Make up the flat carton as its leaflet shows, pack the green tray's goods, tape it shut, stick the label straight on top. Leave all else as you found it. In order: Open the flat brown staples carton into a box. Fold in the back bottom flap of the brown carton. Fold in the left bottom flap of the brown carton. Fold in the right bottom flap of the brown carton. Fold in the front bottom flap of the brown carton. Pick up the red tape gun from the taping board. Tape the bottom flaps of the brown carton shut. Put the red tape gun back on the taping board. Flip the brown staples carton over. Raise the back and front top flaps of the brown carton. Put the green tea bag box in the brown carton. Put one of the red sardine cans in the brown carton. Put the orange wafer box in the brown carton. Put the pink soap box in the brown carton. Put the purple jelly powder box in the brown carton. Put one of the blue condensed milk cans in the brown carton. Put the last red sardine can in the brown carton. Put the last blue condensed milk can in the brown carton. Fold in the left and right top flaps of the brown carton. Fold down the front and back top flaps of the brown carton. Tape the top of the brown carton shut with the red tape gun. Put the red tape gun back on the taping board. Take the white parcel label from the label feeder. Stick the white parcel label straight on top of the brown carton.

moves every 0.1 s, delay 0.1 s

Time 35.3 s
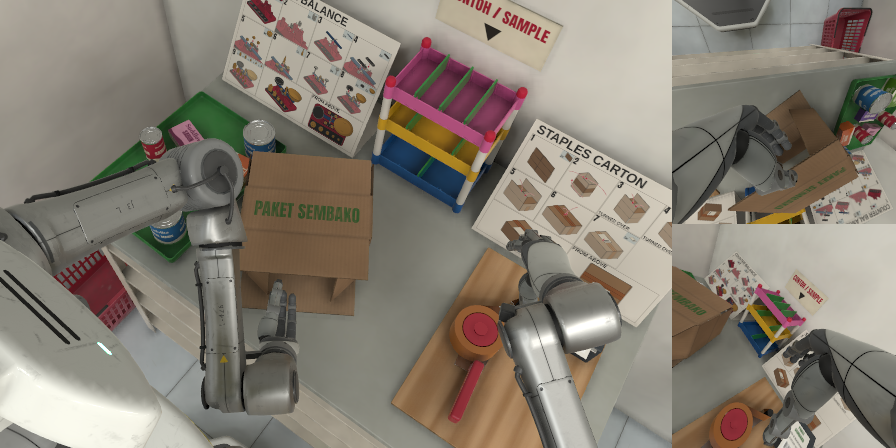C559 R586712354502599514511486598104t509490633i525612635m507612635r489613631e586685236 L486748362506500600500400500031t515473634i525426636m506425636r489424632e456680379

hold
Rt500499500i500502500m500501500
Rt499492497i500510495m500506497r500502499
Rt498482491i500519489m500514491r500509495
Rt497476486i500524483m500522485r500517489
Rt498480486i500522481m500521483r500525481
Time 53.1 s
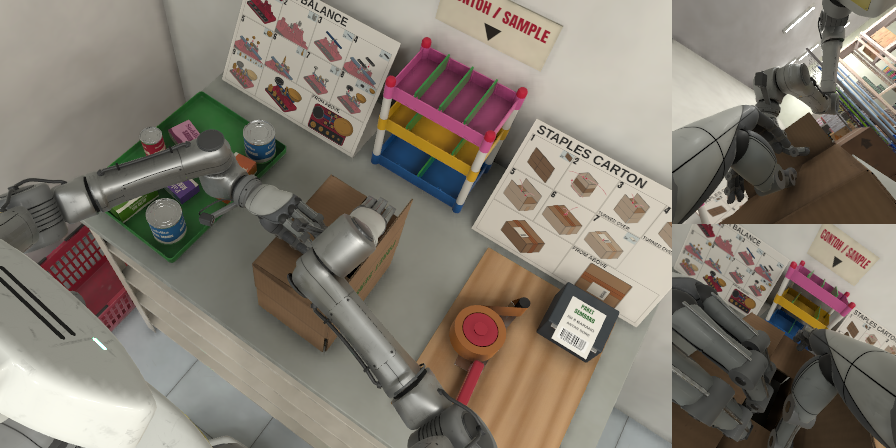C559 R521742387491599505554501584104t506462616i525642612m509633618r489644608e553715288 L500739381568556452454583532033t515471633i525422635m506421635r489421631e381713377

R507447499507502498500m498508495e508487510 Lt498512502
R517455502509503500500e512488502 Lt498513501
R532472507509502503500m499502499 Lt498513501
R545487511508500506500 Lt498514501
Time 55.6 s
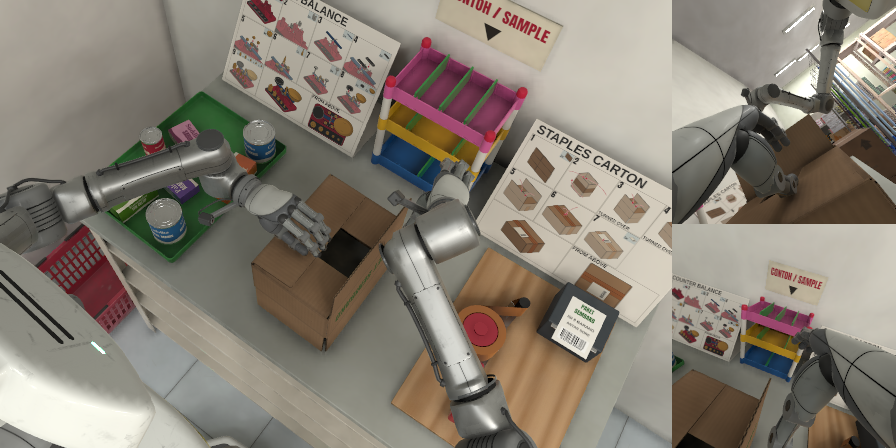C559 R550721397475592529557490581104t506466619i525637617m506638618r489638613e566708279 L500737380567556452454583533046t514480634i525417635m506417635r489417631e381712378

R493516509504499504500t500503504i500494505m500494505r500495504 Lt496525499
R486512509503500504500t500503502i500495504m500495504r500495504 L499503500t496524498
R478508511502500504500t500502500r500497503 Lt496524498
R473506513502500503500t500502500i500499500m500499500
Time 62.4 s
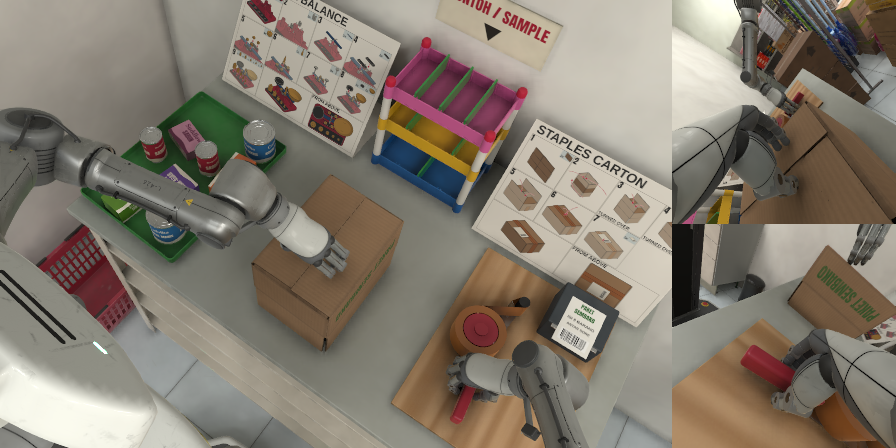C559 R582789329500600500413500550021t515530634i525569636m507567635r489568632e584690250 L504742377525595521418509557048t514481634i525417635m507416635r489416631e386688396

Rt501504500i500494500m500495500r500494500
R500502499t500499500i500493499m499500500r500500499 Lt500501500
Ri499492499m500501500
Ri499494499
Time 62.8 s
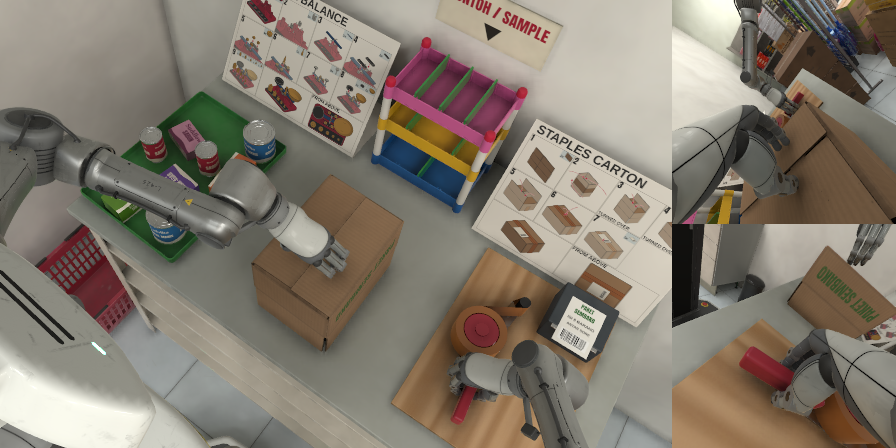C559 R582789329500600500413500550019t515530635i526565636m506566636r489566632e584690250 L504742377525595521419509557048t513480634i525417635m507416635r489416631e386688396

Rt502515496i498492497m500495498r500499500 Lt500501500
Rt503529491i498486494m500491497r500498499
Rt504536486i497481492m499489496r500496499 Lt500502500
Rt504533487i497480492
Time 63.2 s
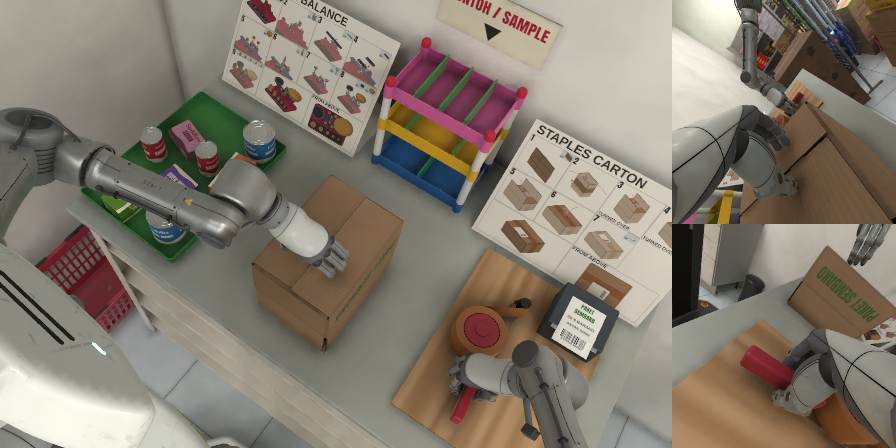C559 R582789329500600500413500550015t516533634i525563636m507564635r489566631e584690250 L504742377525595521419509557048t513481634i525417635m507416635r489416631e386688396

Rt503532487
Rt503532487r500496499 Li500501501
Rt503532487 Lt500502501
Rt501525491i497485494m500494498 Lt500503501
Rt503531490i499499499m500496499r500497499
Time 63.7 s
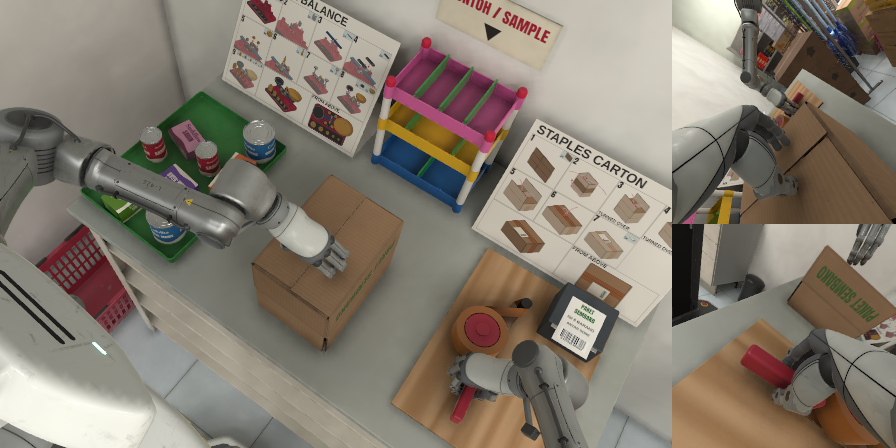C559 R582789329500600500413500550014t516534634i526563636m506564635r489566631e584690250 L504742377525595521419509557048t513481634i525417636m507416635r489416631e386688396

Rt507547484i504533501m501521506r500507503
Rt512562475i506567489m500562501r498541503 Li501500499
Rt513563468i503577475m499589481r494570487 Lt499503500
Rt510544473i501555470r494566477
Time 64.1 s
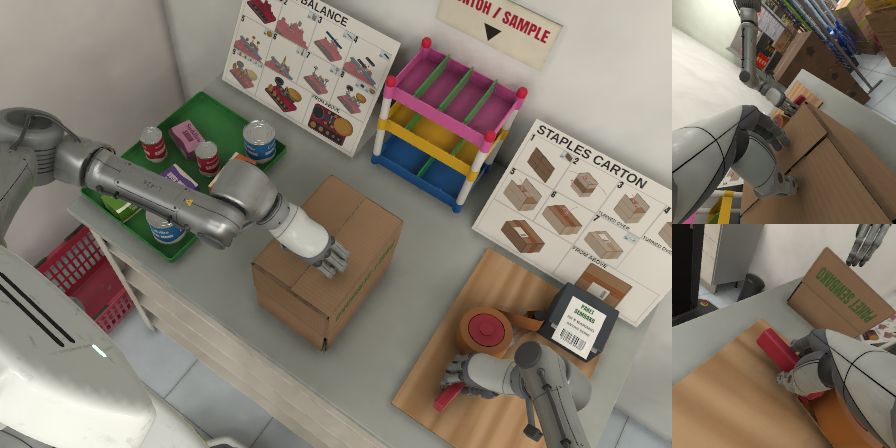C559 R583787328500600501414500550022t522568628i530617631m506595641r487595636e585690250 L504742377525595521419509557048t513482634i525418635m507416635r489416631e386688397

Rt507529476i499518486m499540478r495540478 Lt500503500i501499500
Rt503513489i498501499m499511490
Rt503511490i497478517m499497502r499505495
Rt501504493i494423521m500446521r501475515 Lt499504500
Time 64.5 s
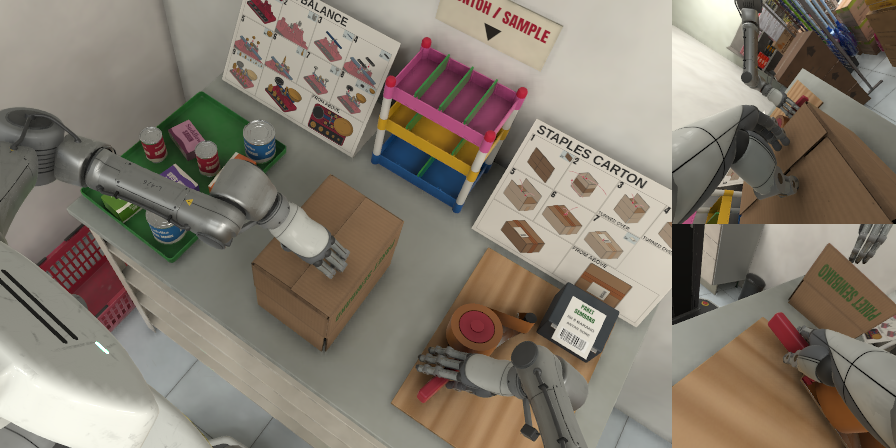C559 R582789329500600500413500550052t526587617i530651608m505659617r481650611e584691250 L504742377525595521418509557048t513481634i525417635m507416635r489416631e386688396

Rt500495494i492395486m501396498r505417512 Li500499501
Rt500492490i493415450m501399452r508394470
Rt501501486i495447447m500434438r506427439
Rt502507488i498479463r503476443 Lt499504500
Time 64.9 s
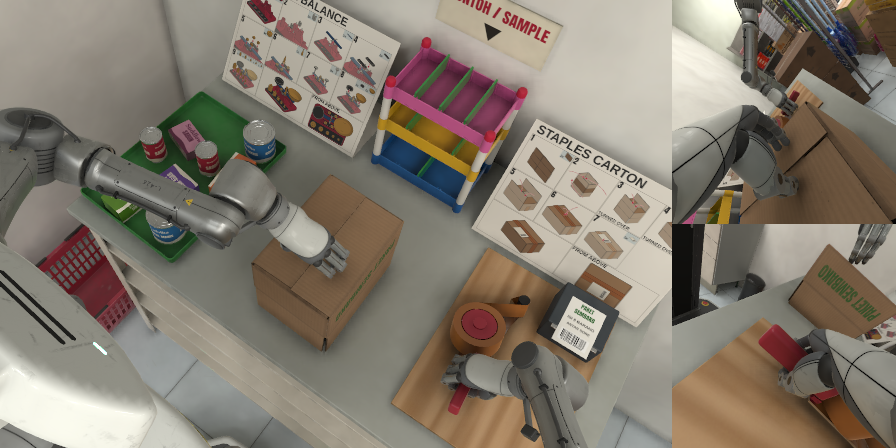C559 R582790328500600500413500550000t523567618i523548585m505543587r489541590e584691250 L504742377525595521419509557049t513482634i525417636m507416635r489416631e386688396

Rt501504494i500497486m501499485r500499473
Rt501504495i500500489m501502489r500503480
Ri500501488m501504489r500505484 Li501498500
Rt501506496i500502487m501505489r501506484 Li501497500
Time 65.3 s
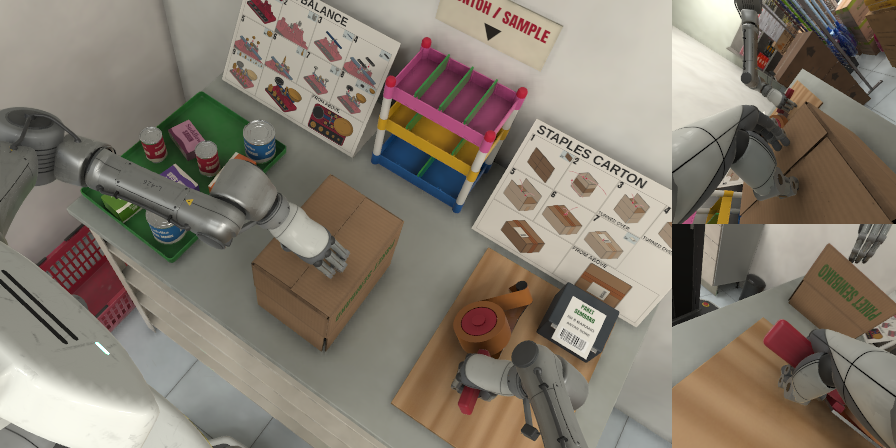C559 R582790328500600499413500550000t523565616i522543579m505538578r489536577e584691250 L504742377525595521419509557049t513482634i525417636m507416635r489416631e386688396

Rt502508494i501503486m501506488r501507483
Rt502509493i501504486m501507488r501508483
Rt502510492i501505485m502508488r501508482 Lt499504501
Rt503511491i501506485m502509487 Li500497500
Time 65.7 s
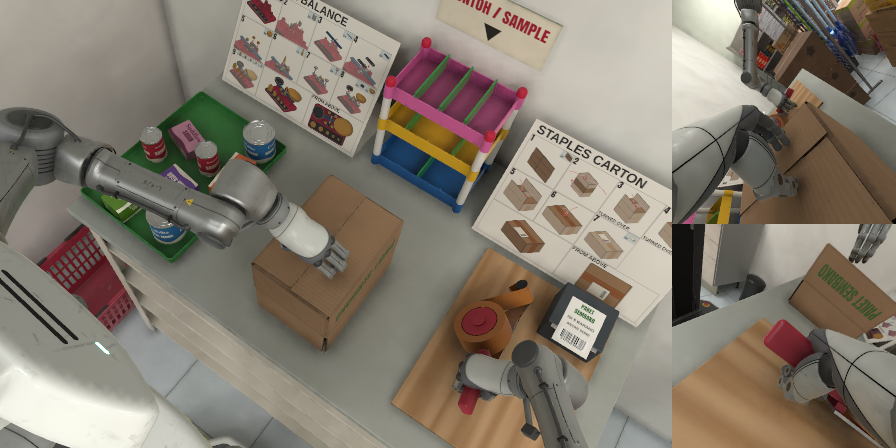C559 R582790328500600499413500550000t523565615i521542578m505537576r489535575e584691251 L504742377525595521418509557049t513482634i525417635m507416635r489416631e386688396

R499492500t503512491i501506484r501509482
R499484500t503513490r501509482
R499471501t503514490i501505483
R498459502502501500500t503514489r501509482
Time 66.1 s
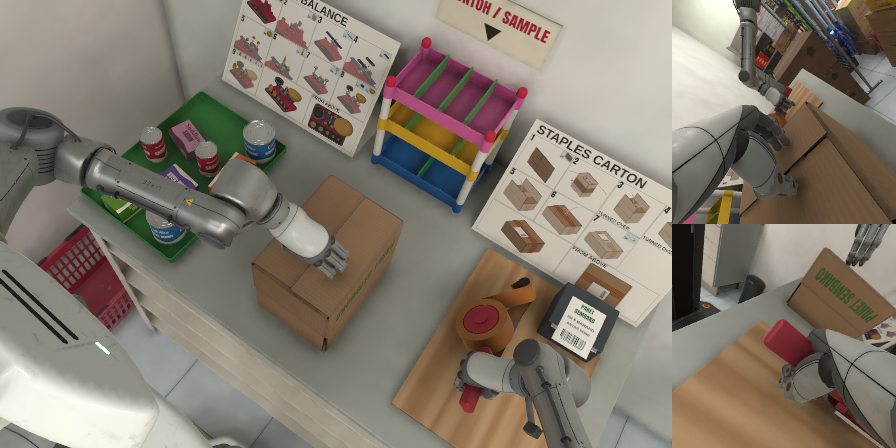C559 R582784329500600498413501550000t523565614i521541578m505537576r490535574e586687249 L504742377525595521418509557049t513482634i525417635m507416635r489416631e386688396

R496452508504503503500t504515488i502506483r501509481
R493451514505506507500i502506482e508480492 Li501497501
R489452523507511512500t504516487r502509481e505486496 Lt499505500
R485455531509515515500t504517486r502509480e502494497
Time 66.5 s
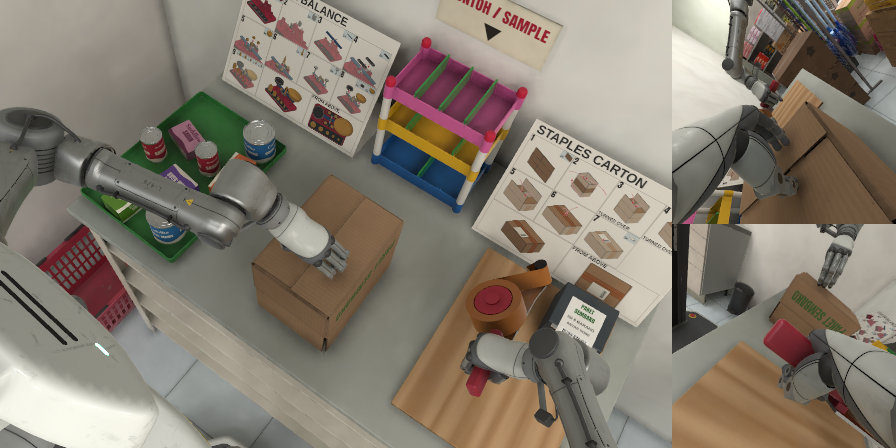C559 R579764335490599504419490558000t523565614i522541578m505537575r490534574e589678244 L504742377525595521419509557049t513482634i525417635m507416635r489416631e386688396

R483456537510517517500m502509488
R482456539510517518500t504518485
R481456539510517519500t505519484i501506481r501509480
R481457539509518519500
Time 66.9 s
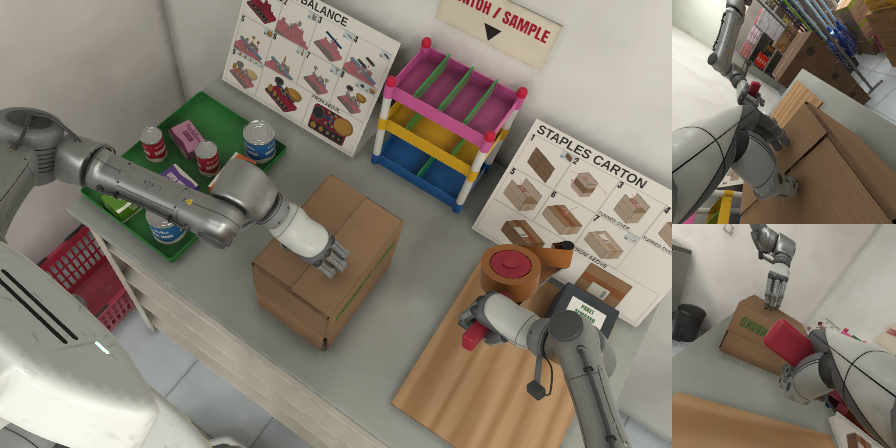C559 R573748350471594519438466571000t523565614i522541577m506537575r490534573e589678244 L504742377525595521419509557049t513482634i525417635m507416635r489416631e386688396

R481457540509517519500t505520483r502509480e497508506 Li501496500
R481457540508516519500i502507481m502510488r502509480
R480458540507514519500t505519483r502509479
R480459540507513520500
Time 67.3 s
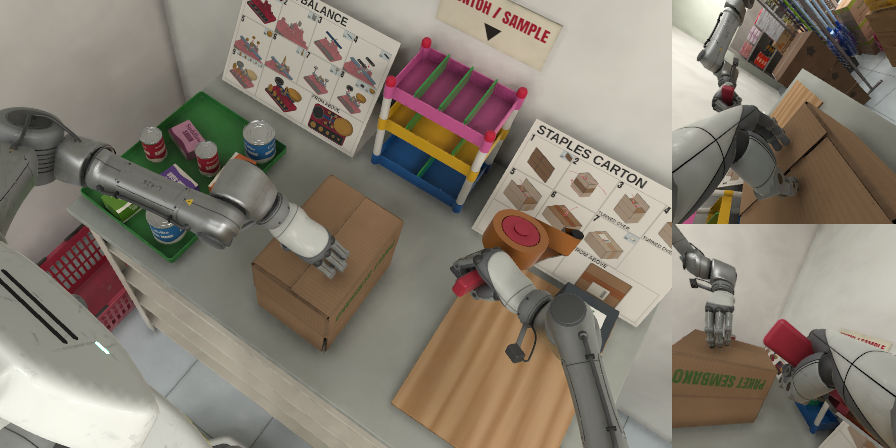C559 R565729368453580538470445578000t523566614i522541577m506537575r490533573e588681246 L504742377525595521418509557050t513482634i525416635m507416635r489416631e386688396

R480461540507513520500 Li500497501
R480464540506512520500e492514521
R480468539506512521500i501508481e490517524
R480472539506512522500t505518483m502510489e484526524
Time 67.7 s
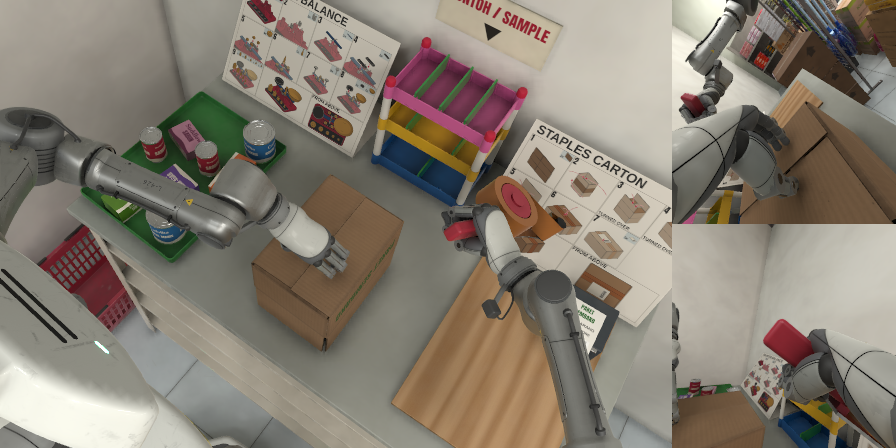C559 R557713386439558553502434575000t523566613i522541577m506537575r490533572e586686254 L504742377525595521419509557050t513482634i525416636m507416635r489416631e386688396

R479476539506513522500e479531525
R478478539505514521500e477529527 Li501498500
R478480538505514521500i502509481e477526529
R478480538505515521500t504517484
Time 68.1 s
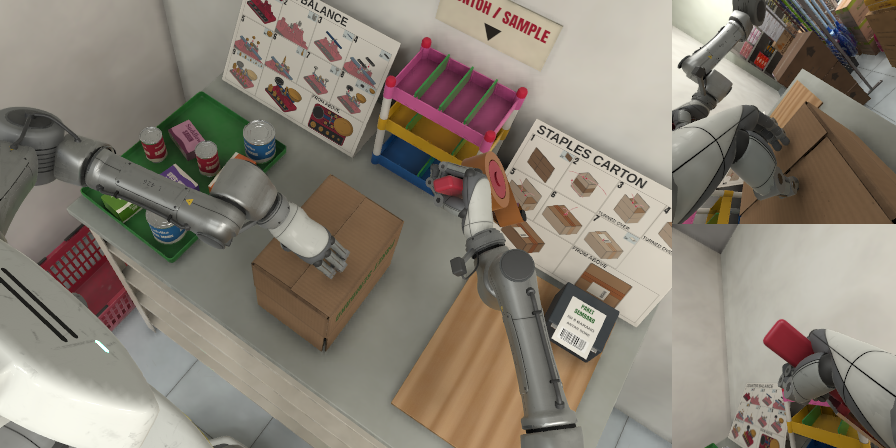C559 R550702403434532568538436567000t523566612i521541577m506537575r490533572e579697264 L504742377525595521419509557050t513482634i525416636m507416635r489416631e386688396

R478480539503516521500
R476479539502517521500e475512539
R476480539501517521500t504517485i502510481e472510542 Li500499500
R475479539500517521500t504516485r501510481e465511545
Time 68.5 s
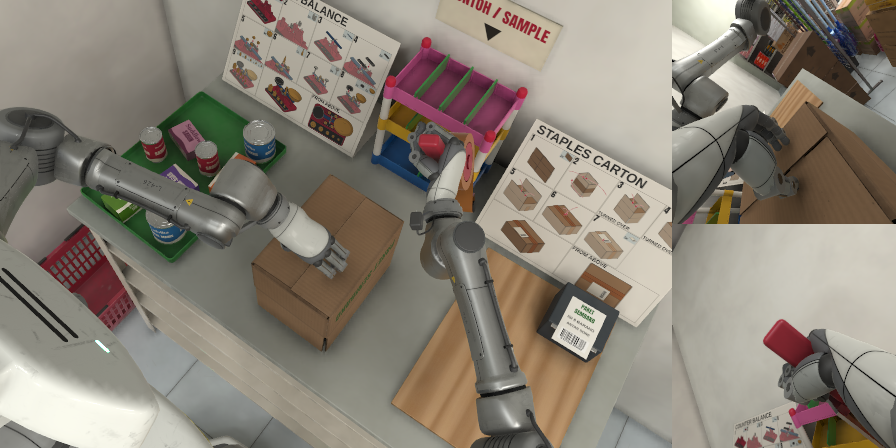C559 R542693420445508583570451551000t523566612i522541577m506537575r490533572e570704278 L504742377525595521418509557050t513482634i525415636m507416635r489416631e386688396

R475480538499517521500
R476479538498517521500
R479482531498514517500t504515486i502511481
R484488521498510512500 Li501500500
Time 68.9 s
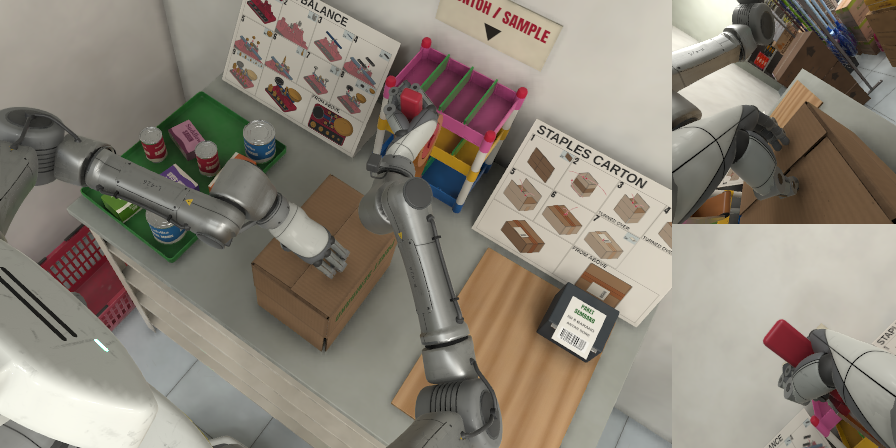C559 R534683439467492594593480531000t523566611i522541577m506537575r490533572e550709301 L503742377525595521419509557050t513482634i525415635m507416635r489416631e386688396

R491494511498506506500t504515487m502510490
R497496503499503502500r502510481
Rt504514487i502512481
Rt503514488 Li500501500
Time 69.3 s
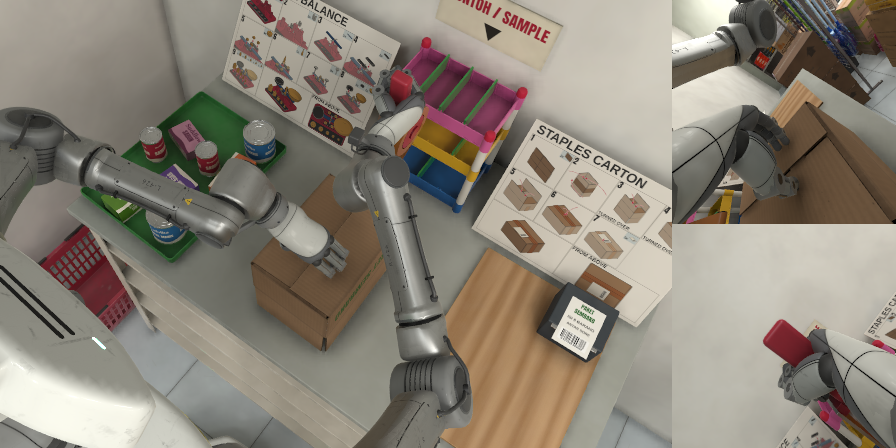C559 R532681442473491596596487526000t523566612i522541577m506537575r490533572e545709306 L503742377525595521418509557050t513482634i525416635m507416635r489416631e386688396

hold
Lt499503500
Rt503513488
R499505500t503513489m502511490
R499515500t503510491r502510482
R499525499499500500500t501502496
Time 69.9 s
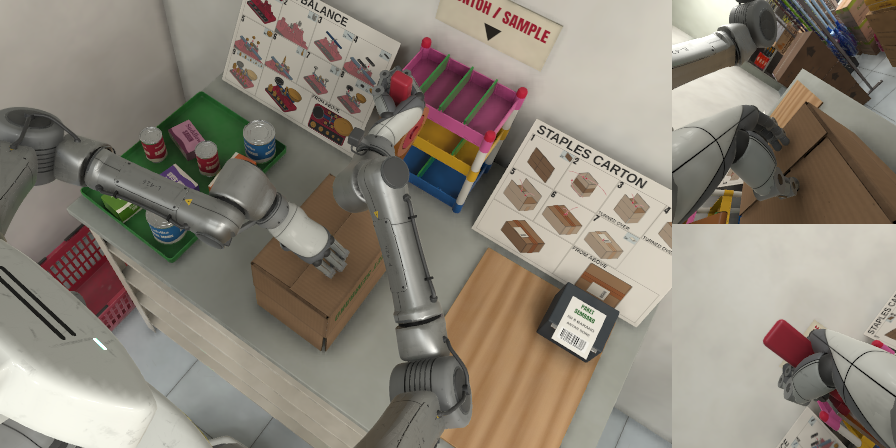C559 R532682442473491596596487526000t523565611i521541577m506537575r490533572e545710306 L503742377525595521419509557050t513483634i525416635m507416635r489416631e386688396

R499532499t500500497 Lt500502500i501501501
R498530497498500501500i503513480
R497522495496500502500m502511491
R496513493495500502500t501503496
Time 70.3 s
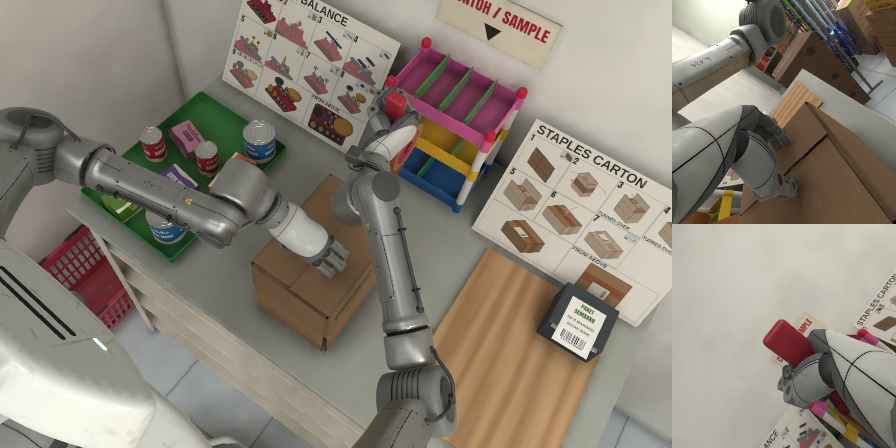C559 R531695442473492596596488526000t523562611i521540576m506537575r490533572e540715303 L503742377525595521419509557050t513483634i525416636m507416635r489416631e386688396

R496506492494500503500t501503497
R495502491493500504500t500502500i502514481 Lt500502501
R494501491493500503500t501503498
R495501492494499502500t500502499 Li500501499
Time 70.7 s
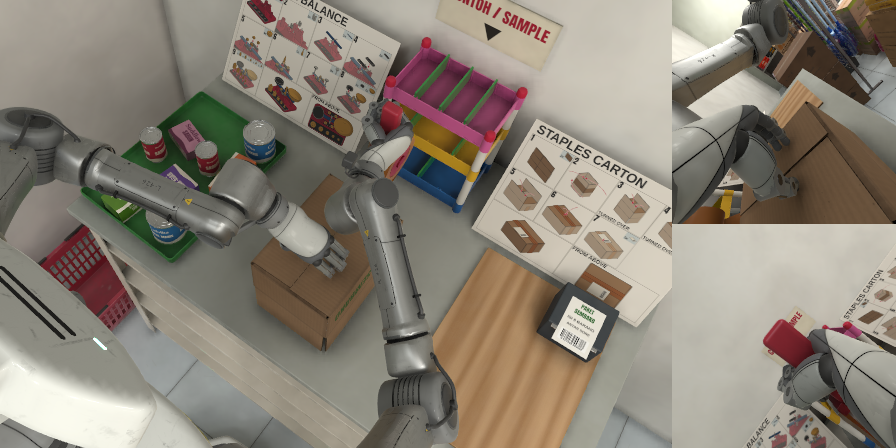C559 R529699439473498596596496526000t523562610i522539576m506537575r490533572e542715301 L503742377525595521418509557050t513483634i525416636m507416635r489416631e386688396

R496500494495499502500t501503497
R497493495t501504497i502513481
R497485495t501503499
R497479495497501501500t501504498
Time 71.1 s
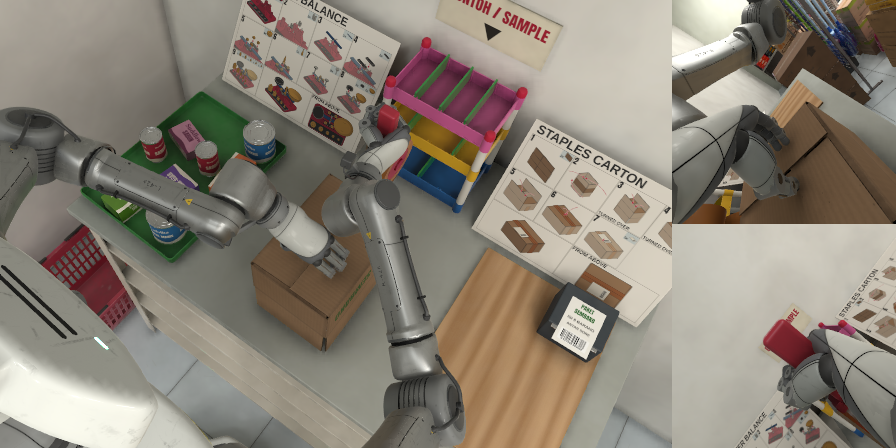C559 R528698437472500596596498528000t523562610i521539576m506537575r490534573e544714300 L503742377525595521418509557050t513483634i525416635m507416635r489416631e386688396

R497477496497501501500t500503499 Lt500501500
R496477496499501500500t501504496
R494480495502501499500t501503499
R490483489504500498500r502509481
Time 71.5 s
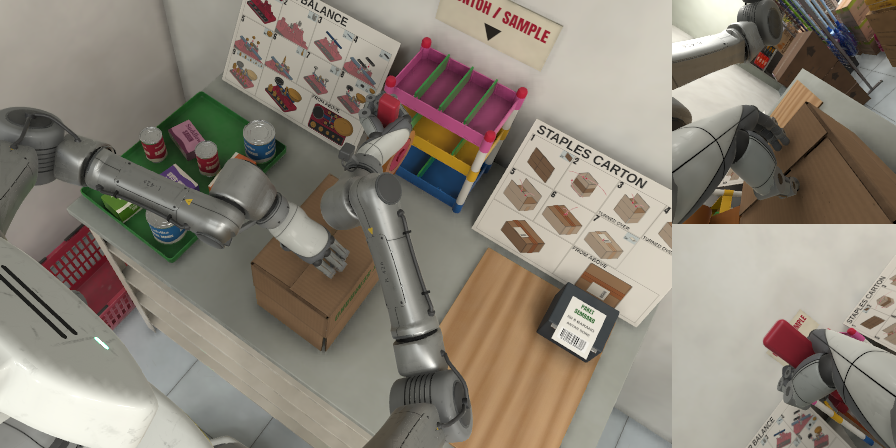C559 R527690436473498596596494527000t523562611i521539576m506537575r490534572e545713301 L503742377525595521418509557050t513483634i525416635m507416635r489416631e386688396

R486487483505500497500t501504498
R483492477505501496500 Li500502501
R482496474504501497500t501504496
R482499474502500499500t501504497e490515484
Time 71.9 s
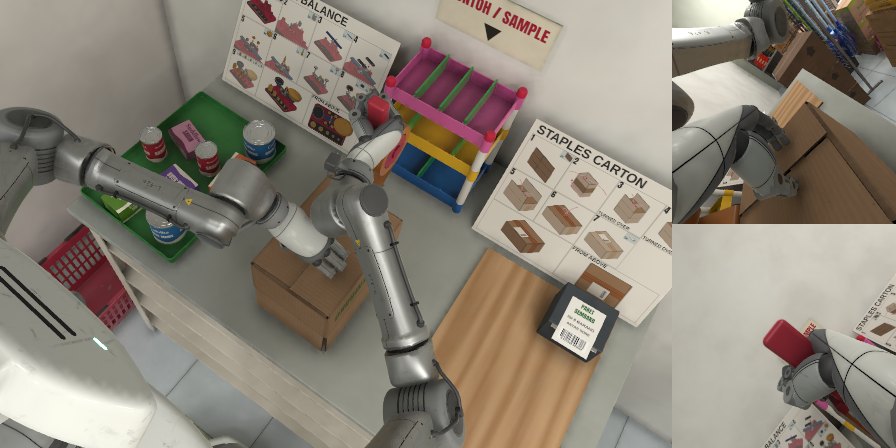C559 R522685430472491596595486526000t522562611i521539576m506537575r490533572e543717298 L503742377525595521419509557050t513483634i525416635m507416635r489416631e386688396

R483501474500500500500
R484502474499501501500r502509480 L496504502496500498500t500501500
R485503475t501503498m501511491 L493501505490501493500t500501500i500499499
R487503481500500502500t501504497 L490499507486502490500t500501500
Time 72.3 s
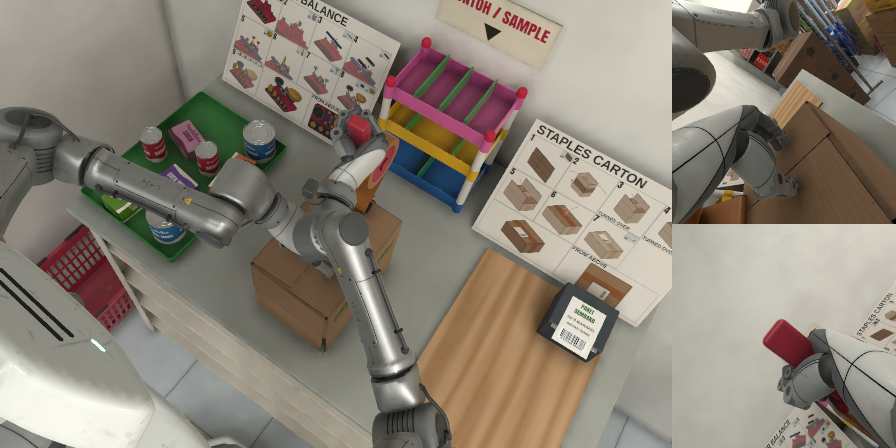C559 R513684418472489595595481526000t523562611i521539576m506537575r490533572e539724289 L503742378527595517419513557048t513482634i525418636m507416635r489416631e383686397

R490503487500500501500 L489499508484502489500e486469511
R493503490t501504496 L489498509484502489500e490473509
R495503491t501504498 L489498511484501489500t499505501e486498497
R496502491501500501500t501503499m502511492 L488495510482502487500t499507501e482530482
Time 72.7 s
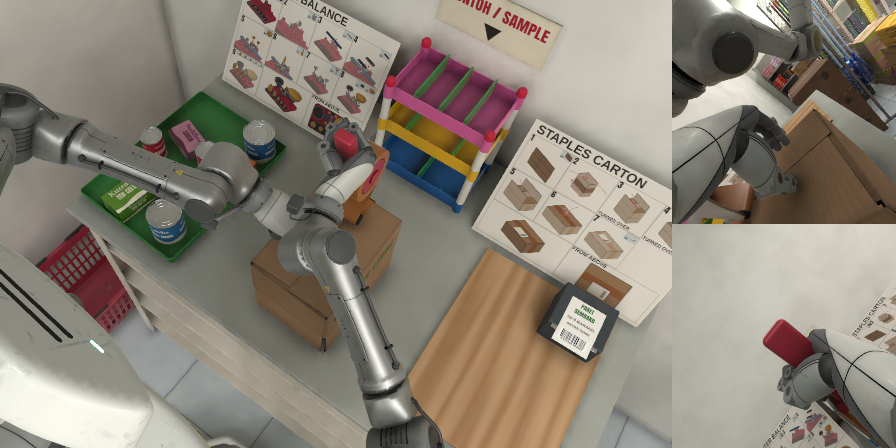C559 R509684414472489595595481526000t523562611i521539576m506537575r490533572e538726287 L500740380540592497424535555045t514477633i525417635m507416635r489416631e378677400

R495502491t501504498 L485493509480504485500t499508501
R495502491i503512482 L482492511479506483500t499508501
R494502490t501505496 L480493514478507482500
R494502488t501504497 L481497514481507483500t500499500
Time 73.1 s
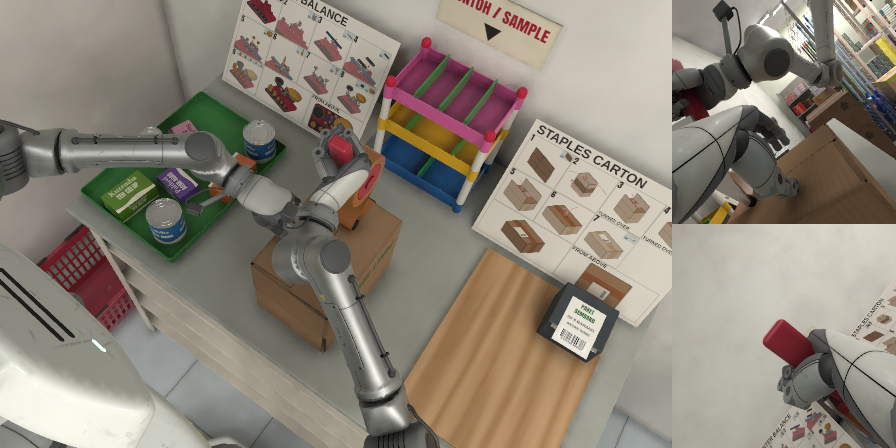C559 R507684410472488595595480526000t522562611i521539576m506537575r490533572e537727285 L495737384556578471436563545052t513484634i525417635m506416635r489416631e371693390

R494502488501500501500i502512482 L485502511485505486500t501497499
R490503481503500500500t501505497 L491506505491503492500t501496499e514521487
R483504471504500499500t501505496 L496508501496502497500e511514491
R477504462505500498500t501505498 L499505498e508508495
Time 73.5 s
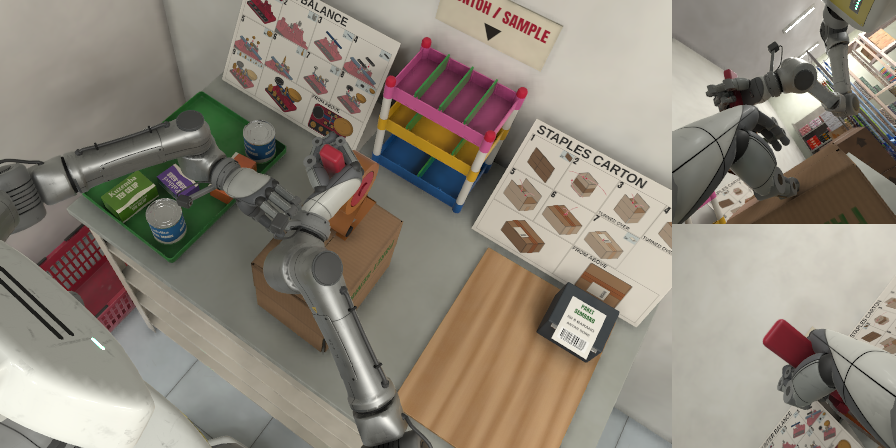C559 R503684405472487595594479525000t523562611i522539576m506537575r490533572e534729281 L489737389566557452453582533050t513482634i525417635m506416635r489416631e374707381

R474505458506501498500
R473505457506500498500m501511491 Lt499504501
R473505458506500498500t501504497 Lt499505501
R473505458506500498500t501504496i501512482 Lt499506501
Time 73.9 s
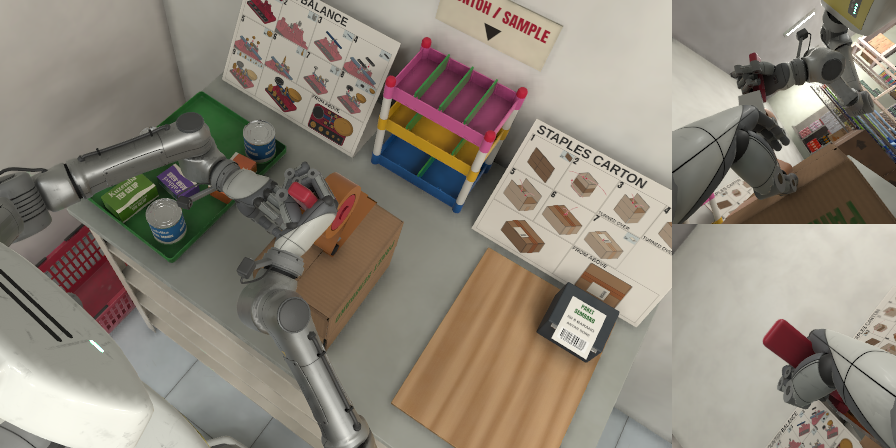C559 R491684386471481594593471523000t522562612i522539576m506537575r490533572e524737264 L488737388566556451454583533045t514478634i525417635m506416635r489416631e376708380

R473505457505500499500t501504497 Lt499507501
R472505457505500499500t501504496 Lt499508501
R472505457506499498500 Lt499509500
R473507457508499497500t501504498i502512482 Lt498509500
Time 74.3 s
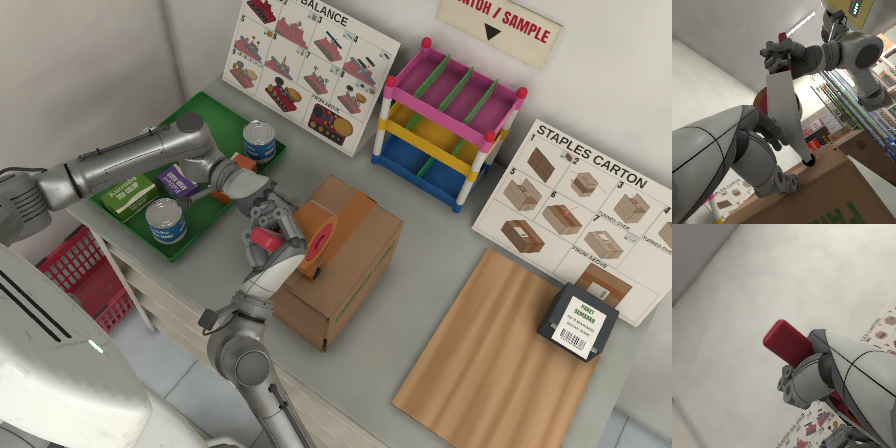C559 R480685371470475592591465520000t523562611i521539576m506537575r490533572e517740253 L489737388566556450454583532046t514478634i525417635m506416635r489416631e376708380

R473510457510500495500t501505498e495500471 Lt498510500
R473514458512500493500e505498481
R475518460514499492500t501504497 Lt498511500
R476522462516499491500t501504496
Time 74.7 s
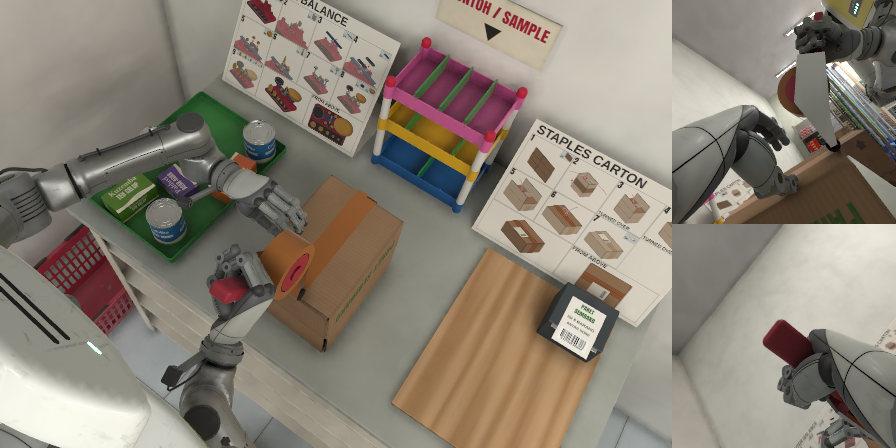C559 R468688353467466588587453514000t522562612i521539576m506537575r490533572e515740241 L489737388566556450454583532046t514479634i525417635m506416635r489416631e376708380

R478522464518499490500t501504497 Lt498512501
R481520469517499490500
R484517475515499491500t501505498 Lt498513501
R490510485510499493500i503512482 Lt498513500
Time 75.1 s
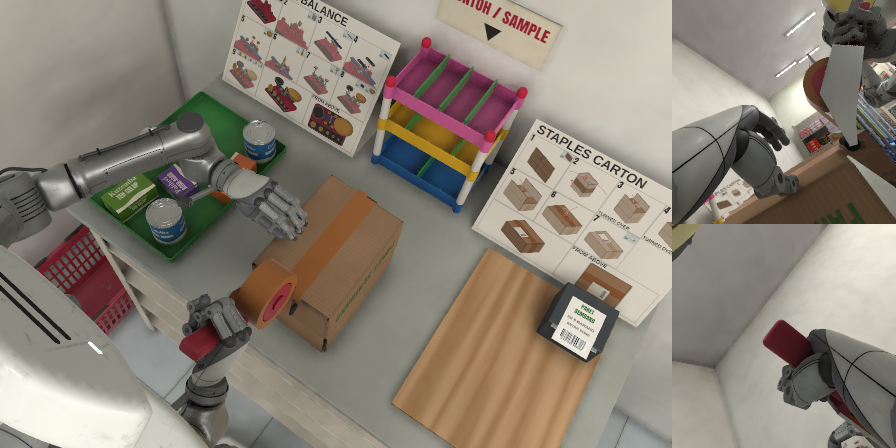C559 R457698337461451578579438501000t522562611i521539576m506537575r490533571e520739240 L489737388566556450454583532047t514480634i525417635m506416635r489416631e376708380

R495504494t501505496m502511492r502510482
Rt501504497 Lt498514500
Rt501504496
Rt501504497 Lt498515500
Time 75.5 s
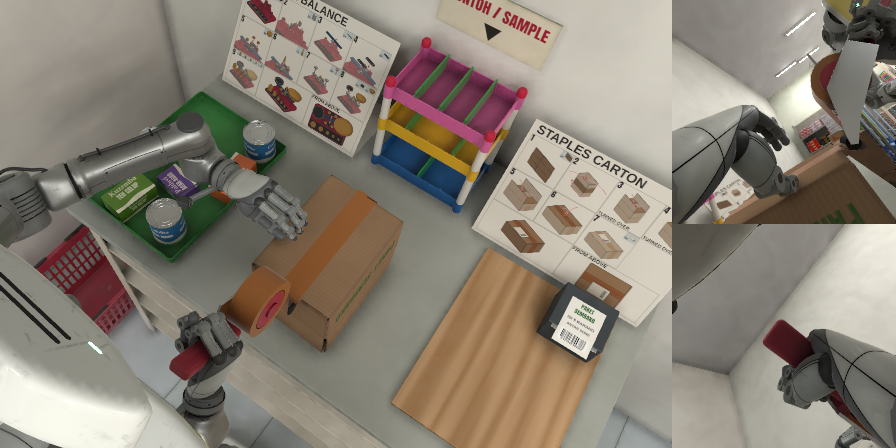C559 R455700335458449575576435498000t522562612i522539576m506537575r490533571e520739241 L489737388566556450454583532047t514480634i525417635m506416635r489416631e376708380

Rt501505496i502512482 L501496499502499502500
Rr502510483 L502487498505498504500t497516500
Rt501505498 L504484496505498504500
Rm501512493 L508488494t500503500
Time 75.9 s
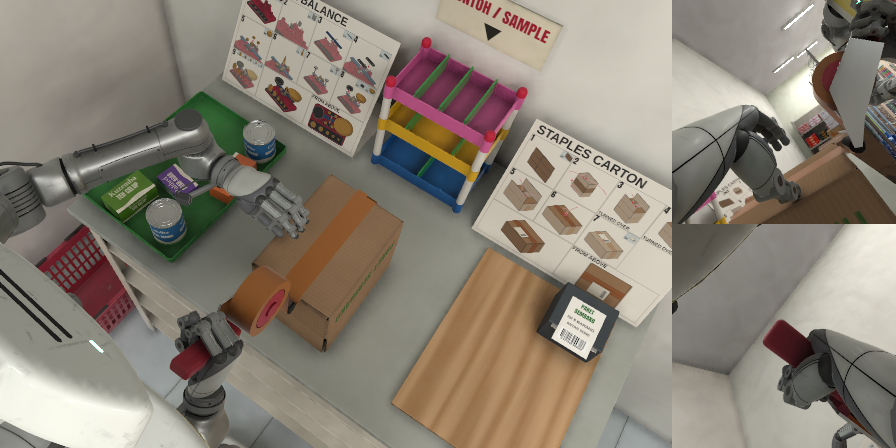C559 R455700335458449575576435498000t523562611i521539576m506537575r490533571e520739242 L489734388565561454450579535060t511493634i525417635m506416635r489416631e374706381

Rt501505496 L518492490t502491500
Rt501504497 L529496486t502488500e520503505
R501499498t501504496 L533500484e524504504
Rt501504497 L529503485t501495500e522505502
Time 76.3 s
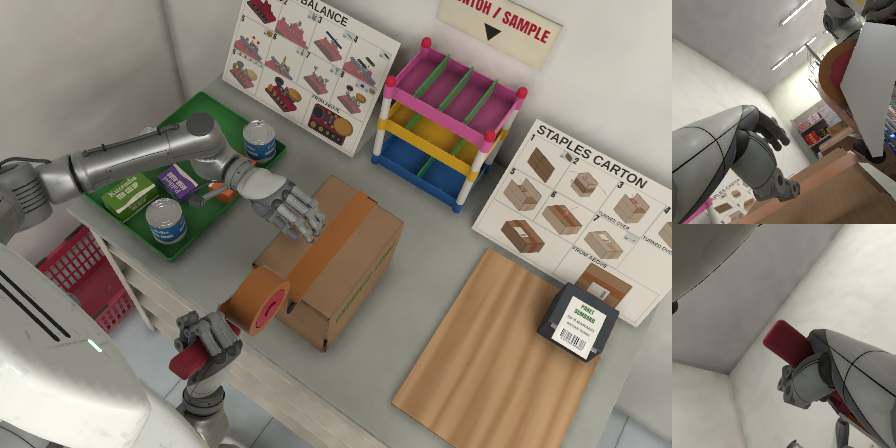C559 R455700335458449575576435498000t523562612i521539576m506537575r490533571e520739241 L498732384564562455450579536052t513485634i525417635m506416635r489416631e377705383

Rt501505496m502511492 L519507490
Rr502511484 L507511495
Rt501505498 L500513498
L499513499
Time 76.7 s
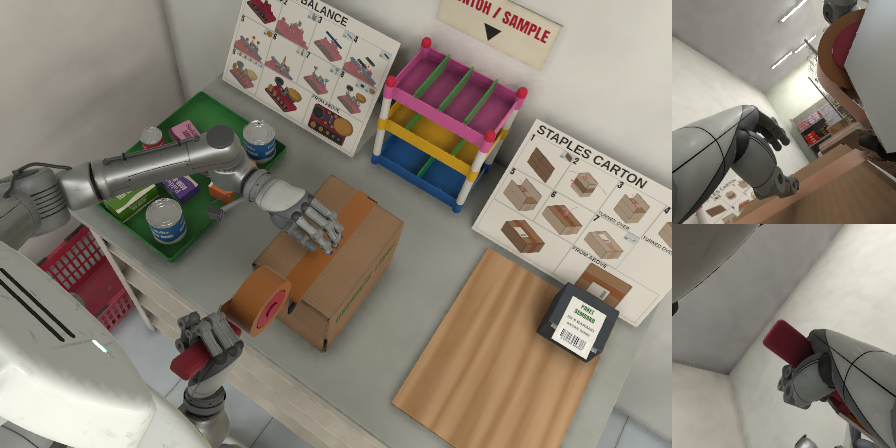C559 R455700335458449575576435498000t523562611i521539576m506537575r490533571e520739241 L505736381564562455449579535049t513482634i525417635m506416635r489416631e383708382

Rt501505496 L500509498
Rt501504497 L500505498
Rt501504496 Lt499507500
Rt501504497 Lt498509501
Rt501505496r501510484 Lt498511501
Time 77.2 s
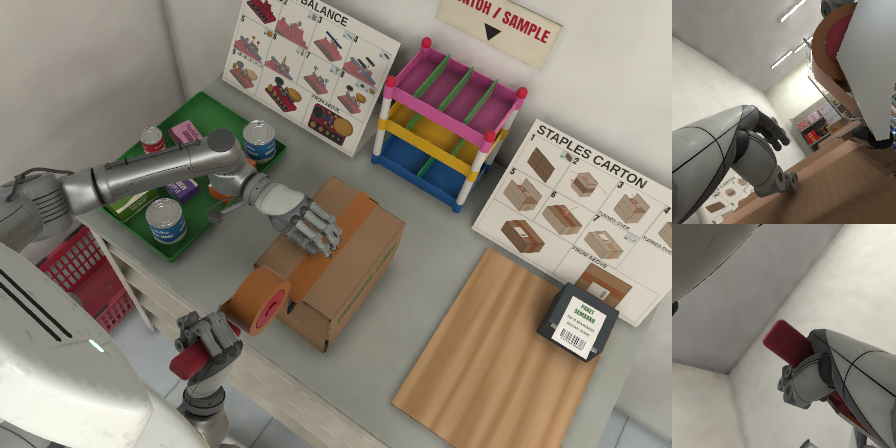C559 R455700335458449575576435498000t523562611i521539576m506537575r490533571e520739241 L505738381565562455450579536043t514475633i525417635m506416635r489416631e384709381

Lt498512501
Rt501504499 Lt498513501
R501501498t501505498 Lt498514501
R501504497502500498500t501505496e506499507 Lt497516501
R501507497503499498500t501504497 L499502497t497517501
R501508498503499497500 L499503497t497517500
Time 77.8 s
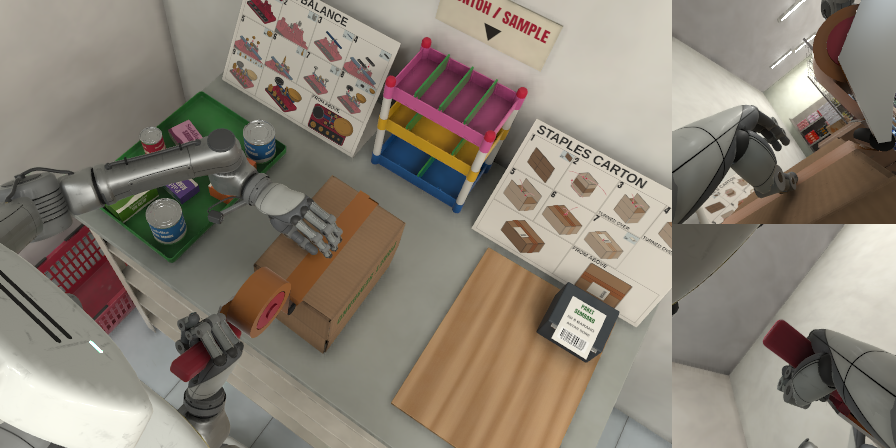C559 R455701334458448575576435498000t522562612i521539576m506537575r490533571e521739242 L505738381565562455450579536044t514476634i525417635m506416635r489416631e384709381

R502506501503500497500t501505496 Lt497518500
R504500504t501504497 Lt497519500
R505495507t501505496m502512493 Lt497520500
R505493507t501505497 Lt497520500
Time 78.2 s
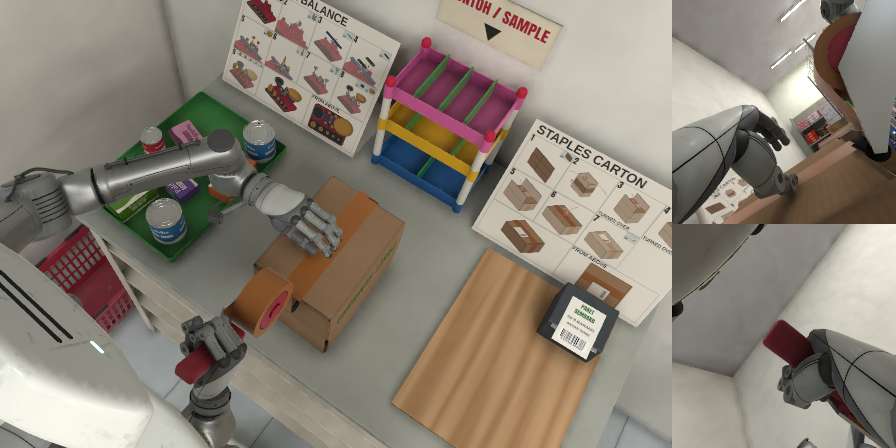C559 R456703335457447573575434496000t523562612i521539576m506537575r490533571e523739244 L505738381565562455450579536045t514478633i525417635m506416635r489416631e384709381

R504495506t501505496 Lt497521500
R504499505501500498500t501504497 Lt497521500
R504505505501499498500t501505496 Lt496521500
R504510505501499498500t501505497r502511485 Lt496522500
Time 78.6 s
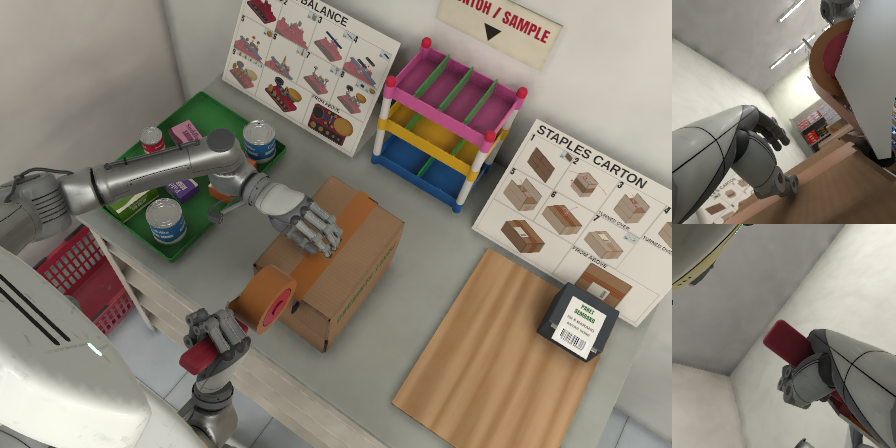C559 R458702337458448574576435497000t523562611i521539576m506537575r490533571e523739244 L505738381565562455450579536046t514479633i525417635m506416635r489416631e384709381

R504510505501499499500t501505496
R505508506501499499500 Lt496523500
R506504509499499499500t501504497m501511493r501511485
R507499511497499500500t501504498
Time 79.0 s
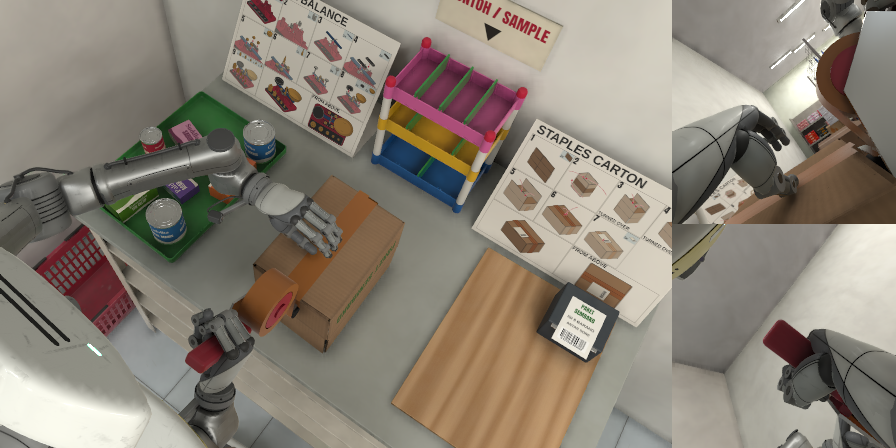C559 R459707339459449576578437500000t523562611i521539576m506537575r491533571e522739244 L505738381565562455450579536047t514480634i525417635m506416635r489416631e384709381

R509493514496499502500t501504499
R512488518494499503500t501505496 Lt496524499
R515484521492499504500t501504497e505499503
R516482523491499505500e503499503 Lt496525499
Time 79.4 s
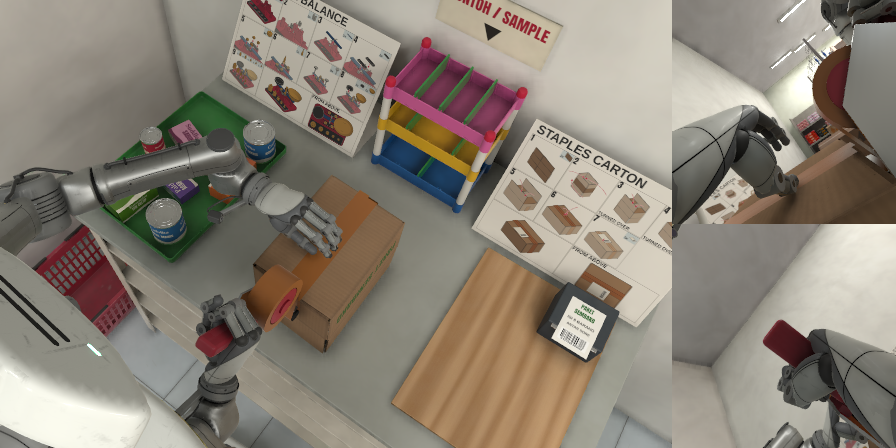C559 R463705345463455581582444506000t522562612i521539576m506537575r490533571e521739242 L504737381565562455450579536047t514479634i525417635m506416635r489416631e384709381

R512485517493499503500t501505496e501499502
R506489507497499500500t501505497 L499506498
R497492492502499497500t501505496
R489495478506499495500t501504497 Lt496523498
